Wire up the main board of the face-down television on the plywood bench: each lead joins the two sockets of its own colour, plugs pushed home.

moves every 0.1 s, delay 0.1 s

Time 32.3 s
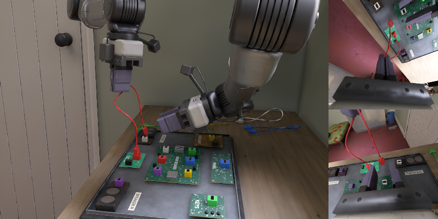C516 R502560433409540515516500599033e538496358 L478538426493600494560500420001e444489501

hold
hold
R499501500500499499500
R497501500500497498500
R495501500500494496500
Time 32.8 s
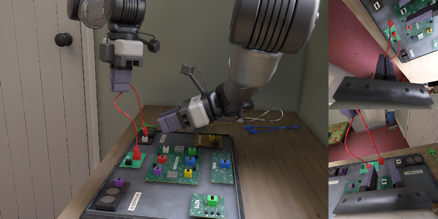C516 R502560433410540514516500599033e538496359 L478538426493600494560500420001e444489501

R494501501501492494500
R492502501501489492500
R490502501501487491500
R488502501502488491500
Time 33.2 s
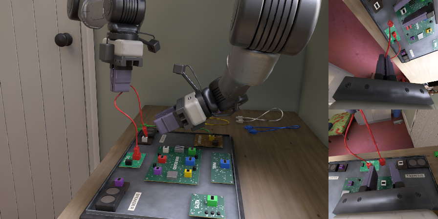C516 R499561433412547504504498600033e539497361 L478538426493600494560500420001e444489501

R487502500502489491500
R486502499501491493500
R486501499500493495500
R487500498
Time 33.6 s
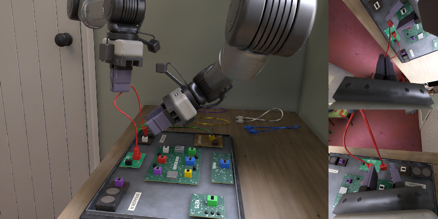C516 R494562433419558492487496599033e538497364 L478538426493600494560500420001e444489501

R489500498500499499500
R493500499
R496500500
hold
